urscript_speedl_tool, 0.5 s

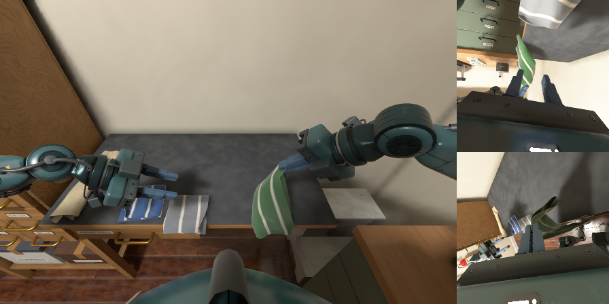R 133 311 295, -55 75 38, 75 64 -17, 3. L -131 346 265, 82 54 19, -12 -16 98, 38. Base. Head 0 42. Camera 1380, 0 67 74, 100 0 0

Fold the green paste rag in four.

speedl(in_tool([-0.002, -0.047, -0.019, -0.26, -0.13, -0.59]), a=5) # right
rq_move(245) # right
speedl(in_tool([-0.005, 0.013, -0.020, 0.07, -0.17, -0.05]), a=5) # left
rq_move(167) # left
set_base([0.000, 0.000, 0.000])
set_head([0.00, 0.00])
